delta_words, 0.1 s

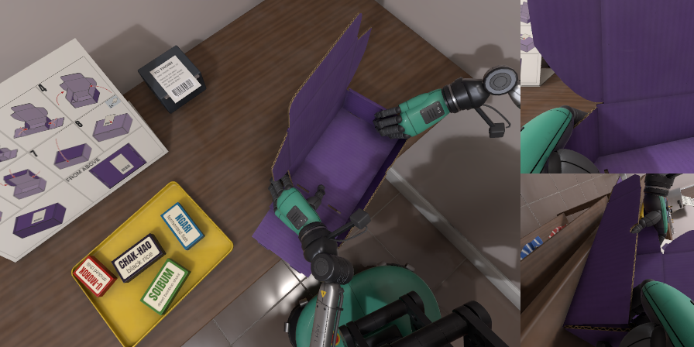R 288 659 332, -34 86 39, -77 -1 -64, 5, tips 14 41 121, 21 58 125, 5 62 125, -13 66 122, -27 68 109. L 72 673 189, 20 74 64, 81 24 -53, 77, tips 34 -4 125, 20 -97 126, 4 -95 125, -12 -92 122, -27 -91 108. Base. Camera 1449, -3 95 31, 100 3 0

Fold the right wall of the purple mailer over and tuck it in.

R right 2 down 9 away 4 tipaway 7 cw 3 tipleft 5 close 5t506528484i499479490m500489495r501493498l501496499 L left 1 down 11 near 1 tipnear 1 tipleft 1 open 7t481507500i501502500m500500500r500501500l500499499
